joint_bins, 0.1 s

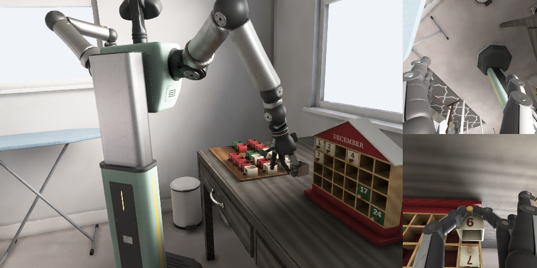R joints 55 143 -121 124 -15 -7 15, 25 -621 909, 19 -23 -96, 71 71 -3, 7, tips 0 -13 145, 23 87 142, 0 12 146, -23 78 145. L joints 8 132 0 125 -70 39 -141, 359 431 1197, 0 0 -100, 0 -100 0, 126, tips 0 76 145, 23 -74 147, 0 -74 147, -23 -74 147. Torso joints 795. Base. Camera -964 -727 1303, 88 41 -24, 41 -91 -5

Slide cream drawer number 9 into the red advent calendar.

118 125 121 117 147 142 125 0 128 127 129 128 128 128 128 130 130 128 128 128 128 128 128 128 128 128 128 255 128 128 128 128 128 128 128 128 128 128 128 128 128 128 128 128
